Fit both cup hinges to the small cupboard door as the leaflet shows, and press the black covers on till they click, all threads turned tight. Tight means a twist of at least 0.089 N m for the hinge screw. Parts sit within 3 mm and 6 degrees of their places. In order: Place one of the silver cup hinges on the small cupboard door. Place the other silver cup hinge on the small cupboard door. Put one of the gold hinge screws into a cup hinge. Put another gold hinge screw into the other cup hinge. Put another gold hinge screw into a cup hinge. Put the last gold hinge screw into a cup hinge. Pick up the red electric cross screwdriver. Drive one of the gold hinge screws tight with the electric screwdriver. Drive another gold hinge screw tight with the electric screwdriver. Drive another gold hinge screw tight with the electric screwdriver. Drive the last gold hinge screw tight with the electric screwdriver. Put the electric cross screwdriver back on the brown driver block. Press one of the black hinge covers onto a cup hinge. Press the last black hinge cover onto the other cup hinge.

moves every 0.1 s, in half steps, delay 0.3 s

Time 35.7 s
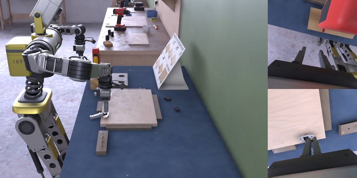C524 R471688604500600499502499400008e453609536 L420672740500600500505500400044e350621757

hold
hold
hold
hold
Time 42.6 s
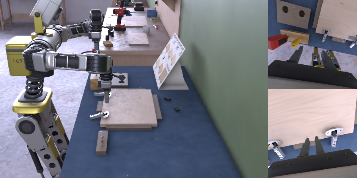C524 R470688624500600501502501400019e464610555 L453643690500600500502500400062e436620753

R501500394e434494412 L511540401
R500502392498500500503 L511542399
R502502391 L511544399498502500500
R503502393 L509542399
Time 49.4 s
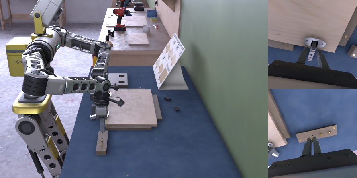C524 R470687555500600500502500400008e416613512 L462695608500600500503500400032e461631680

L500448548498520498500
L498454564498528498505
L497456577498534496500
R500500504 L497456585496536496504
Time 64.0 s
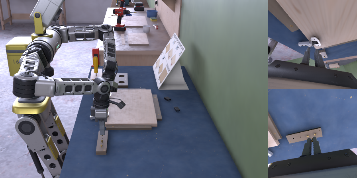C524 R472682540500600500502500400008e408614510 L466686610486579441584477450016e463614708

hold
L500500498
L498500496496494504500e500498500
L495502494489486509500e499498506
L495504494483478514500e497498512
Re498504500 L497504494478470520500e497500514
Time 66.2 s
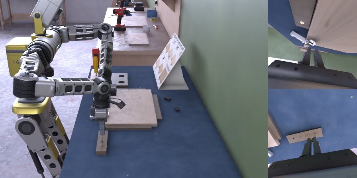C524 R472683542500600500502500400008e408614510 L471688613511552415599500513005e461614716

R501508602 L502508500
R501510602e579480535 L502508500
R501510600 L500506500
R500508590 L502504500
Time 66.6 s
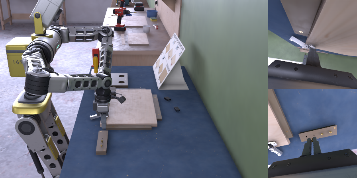C524 R472684560500600499502499400008e420612513 L470692613511551415599500513000e461618716

R499508580 L502506500
R500506564 L502506500
R499506554 L502506500
R498506548e537496537 L502506500
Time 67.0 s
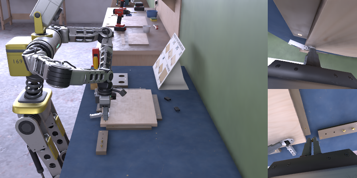C524 R472686583500600499502499400008e441609525 L470694613511551415599500513000e461620716

R496508547
R496508545
R497508538
R500506522
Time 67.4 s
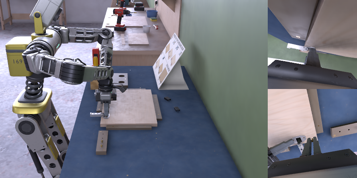C524 R472688595500600499502499400008e449609533 L471695613512551415599499513000e461622716

hold
hold
hold
hold
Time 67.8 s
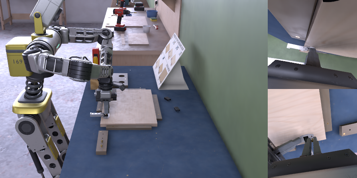C524 R471689602500600499502499400008e453609537 L471695613512551415599499513000e461622716

R500508500
R500518502 L500504502502502502500
R500520502 L500504502502504502500
R502516502 L502502500500504500500
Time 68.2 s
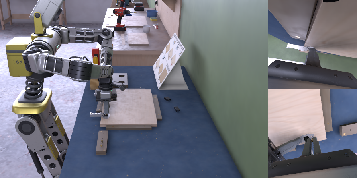C524 R471689602500600500502500400008e453609537 L471695613512551415599499513000e461622716

R502512500 L502502500
R500510500
R500510500
R500510500
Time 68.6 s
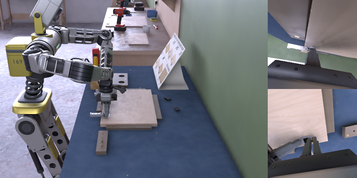C524 R471694602500600499502499400008e454612538 L471695613509551415599500511000e460624718

R500508500
hold
hold
R500502500500500500510
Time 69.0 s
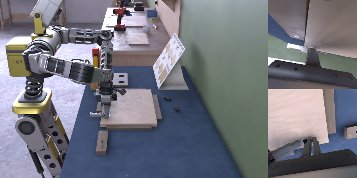C524 R471695602500600500502500400008e454613538 L471695613509551415599500511000e460624718

R500502500500500500508
hold
hold
R500500500
hold
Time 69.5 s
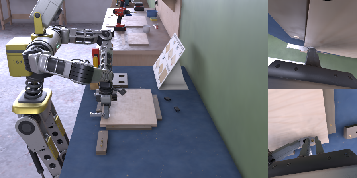C524 R471695602500600500502500400018e454613538 L471695613509551415599500511000e460624718

R500490500
R500472498
R501462490
R500464472
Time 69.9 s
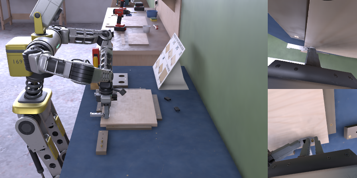C524 R471695602500600500502500400016e454613538 L471695613509551415599500511000e460624718

R499476448
R499490424e443492443 L500500500
R499500404500500500503e426498434 L500498500
R499504396e418506437
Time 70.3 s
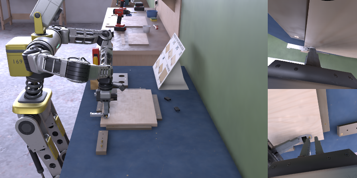C524 R471688598500600500502500400016e451610534 L471695613509551415599500511000e460624718

R498504392500500500503 L500496500
R500504390 L500496500
R498506390 L500496500
R499508394 L500496500
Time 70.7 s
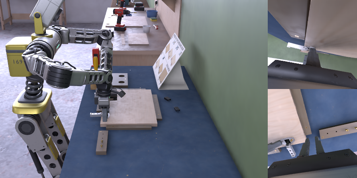C524 R471688577500600500502500400020e436609521 L471695613509551415599500511000e460624718

R500510408 L500496500
R500514430
R500514458498500500503
R500508482
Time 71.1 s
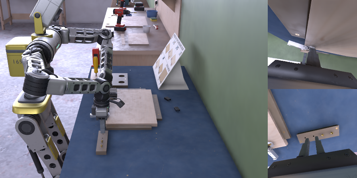C524 R471689554500600501502501400020e417613512 L471694613509551415599500511000e460623718

hold
hold
hold
hold
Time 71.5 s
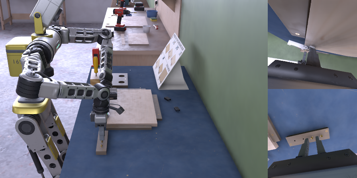C524 R471691546500600500502500400023e411615510 L471693613509551415599500511000e460622718

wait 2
R500510502
R500522504
R500524502
R500520500
hold
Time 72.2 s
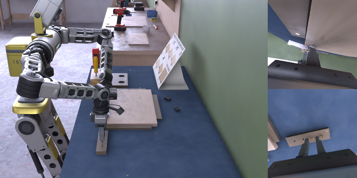C524 R471693546500600500502500400023e412615511 L471693613509551415599500511000e460622718

hold
R500500500
R500500500500500500477
hold
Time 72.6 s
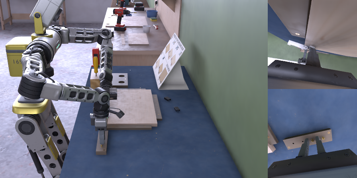C524 R471696546500600500502500400023e413615511 L471693613509551415599500511000e460622718

hold
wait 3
L500478502
L500452504
L501430506
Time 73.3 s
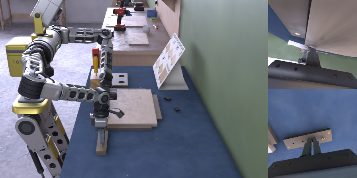C524 R471696546500600500502500400008e413615511 L471693613509551415599500511000e460622718

L499418508
L499414516504506498500
R500498500 L498420528508512495510
R500482500 L498438546513520493507
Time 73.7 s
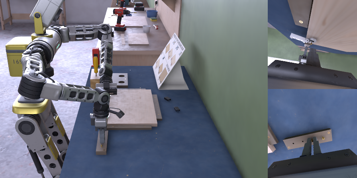C524 R471696546500600500502500400008e413615511 L471682614510551415599500511000e460609720

R500462504 L497456558517526490508
R499458516 L498470566519530488500
R499464534 L500476568519530486503
R501478560e535484513 L500478568519530488500
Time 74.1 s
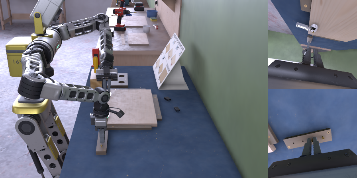C524 R471694546500600500502500400008e412615511 L471666622503558418600495500004e453603732

R501492582 L500476566521530488503
R501498598 L502476566521530488500
R499502606 L502478568521530488503
R502500610e591480548 L500478568519530488500
